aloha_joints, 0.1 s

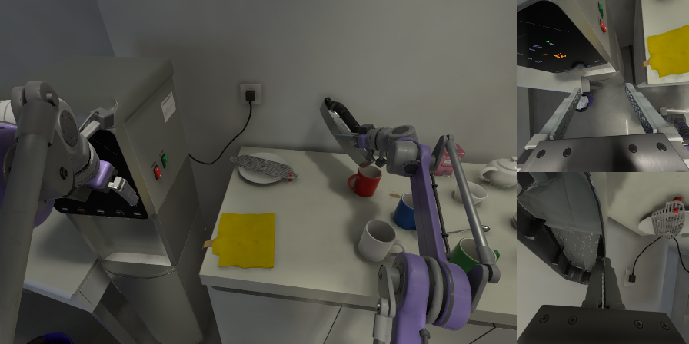R joints 13 55 79 63 49 -79, 846 -210 376, 76 50 -42, -58 81 -7, 2. L joints 22 -20 65 -1 55 155, 370 328 505, 45 22 -86, -1 -97 -25, 80. Torso joints 321. Camera 42 8 854, 77 7 -64, 9 -100 0
[0.377, -0.350, 1.133, -0.012, 0.959, 2.709, 0.99, 0.224, 0.956, 1.380, 1.094, 0.851, -1.370, 0.03, 0.321]

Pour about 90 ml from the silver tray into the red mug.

[0.379, -0.351, 1.133, -0.011, 0.959, 2.707, 0.99, 0.225, 0.948, 1.386, 1.103, 0.847, -1.380, 0.00, 0.321]
